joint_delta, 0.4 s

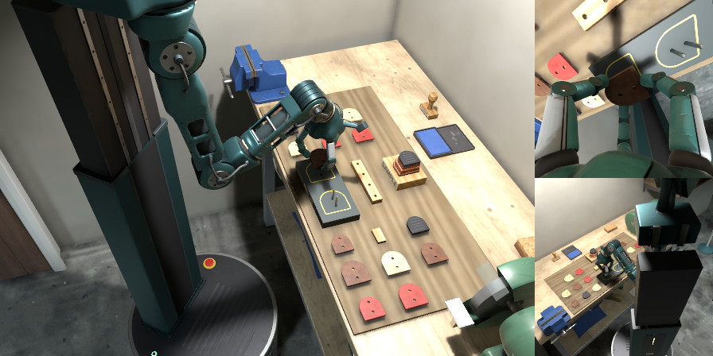R joints -43 2 127 17 -91 159, 302 253 947, 1 0 -100, -34 -94 0, 54, tips 0 -33 152, 31 18 152, -32 18 152. Torso joints 750. Base. Camera 550 -613 1870, -28 60 -75, 91 41 -1

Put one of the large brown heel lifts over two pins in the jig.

R495487486499527498485t500525490i467483483m534480482 B500500500
